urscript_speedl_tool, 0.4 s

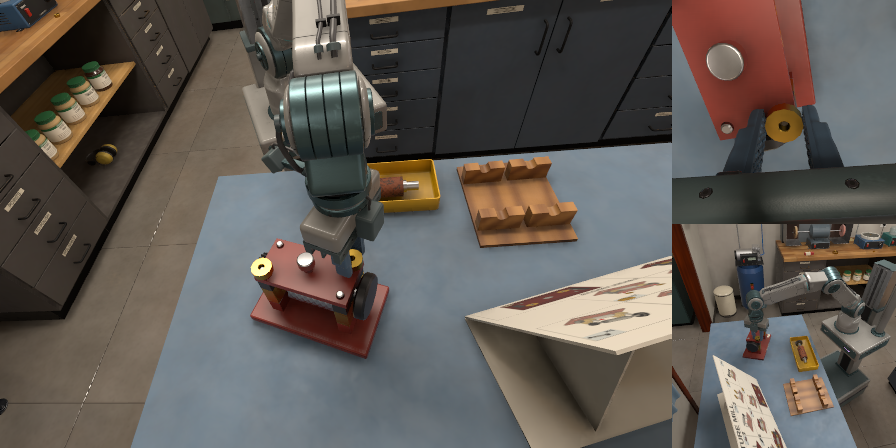R -31 413 274, 0 100 -1, 47 1 88, 29. Camera 548, -10 77 63, 99 12 0

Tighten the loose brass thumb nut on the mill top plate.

speedl(in_tool([0.001, 0.002, -0.001, 0.01, 0.02, 0.76]), a=5)
rq_move(213)
